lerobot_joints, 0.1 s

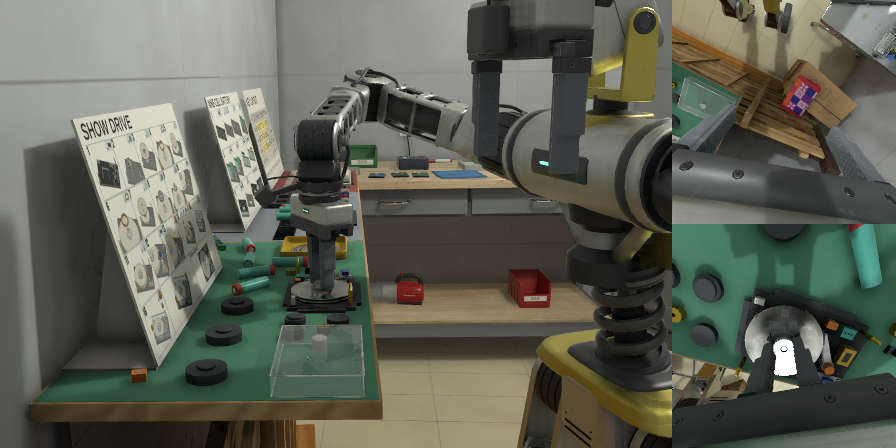R joints 117 55 -117 122 -79 78 47, 367 -216 1044, 0 0 -100, 25 -97 0, 22. L joints 155 54 -114 110 -46 106 -126, 310 240 1284, 0 0 -100, 0 100 0, 110. Torso joints 477. Base. Camera 608 734 1348, -26 -94 -22, -96 27 -2
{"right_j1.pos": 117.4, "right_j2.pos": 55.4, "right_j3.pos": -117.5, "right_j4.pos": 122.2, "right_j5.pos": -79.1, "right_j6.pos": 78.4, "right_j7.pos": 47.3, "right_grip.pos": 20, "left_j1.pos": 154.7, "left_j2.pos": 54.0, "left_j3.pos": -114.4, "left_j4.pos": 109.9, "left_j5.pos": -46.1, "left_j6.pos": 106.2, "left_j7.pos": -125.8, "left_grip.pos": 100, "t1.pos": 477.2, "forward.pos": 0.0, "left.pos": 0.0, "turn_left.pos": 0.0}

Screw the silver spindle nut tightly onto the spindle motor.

{"right_j1.pos": 118.6, "right_j2.pos": 55.1, "right_j3.pos": -118.8, "right_j4.pos": 122.2, "right_j5.pos": -78.7, "right_j6.pos": 77.7, "right_j7.pos": 76.2, "right_grip.pos": 13, "left_j1.pos": 154.7, "left_j2.pos": 54.0, "left_j3.pos": -114.4, "left_j4.pos": 109.7, "left_j5.pos": -46.1, "left_j6.pos": 106.3, "left_j7.pos": -125.8, "left_grip.pos": 100, "t1.pos": 476.6, "forward.pos": 0.0, "left.pos": 0.1, "turn_left.pos": 0.0}
